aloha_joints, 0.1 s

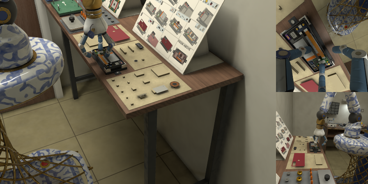R joints -9 24 1 136 -11 21 -100, 373 39 837, 0 -6 -100, -50 86 -5, 61, tips 0 -39 140, 34 19 140, -33 19 140. Torso joints 526. Base. Camera 37 -980 1436, 36 72 -60, 89 -45 -2
[-0.154, 0.423, 0.020, 2.366, -0.195, 0.367, -1.740, 0.43, 0.000, -0.039, 0.140, 0.034, 0.019, 0.140, -0.033, 0.019, 0.140, 0.526, 0.000, 0.000, 0.000]

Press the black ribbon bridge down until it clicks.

[-0.163, 0.426, 0.013, 2.368, -0.199, 0.360, -1.731, 0.43, 0.000, -0.039, 0.140, 0.033, 0.020, 0.141, -0.033, 0.020, 0.141, 0.526, 0.000, 0.000, 0.000]
